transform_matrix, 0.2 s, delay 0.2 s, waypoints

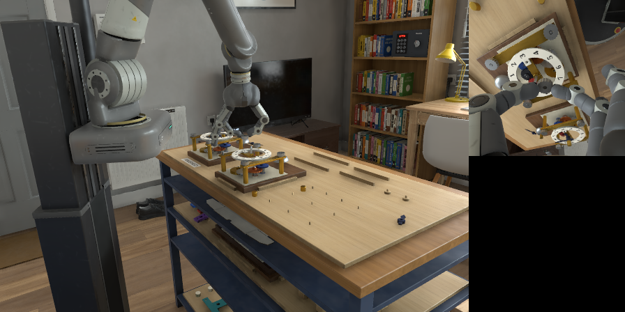R 378 207 171, 1 11 -99, -100 -2 -1, 17, tips 0 -24 159, 30 94 176, 0 17 160, -30 100 175. Base. Camera 357 -942 461, -1 95 -30, 100 -1 -5
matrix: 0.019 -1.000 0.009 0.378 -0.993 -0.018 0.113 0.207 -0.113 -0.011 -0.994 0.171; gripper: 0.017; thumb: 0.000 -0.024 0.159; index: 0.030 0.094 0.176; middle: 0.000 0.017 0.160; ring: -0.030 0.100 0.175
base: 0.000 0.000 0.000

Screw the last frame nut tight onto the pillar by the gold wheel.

matrix: 0.328 -0.944 -0.041 0.308 -0.937 -0.330 0.113 0.248 -0.120 0.002 -0.993 0.151; gripper: 0.003; thumb: 0.000 -0.014 0.153; middle: 0.000 0.002 0.153
base: 0.000 0.000 -0.001
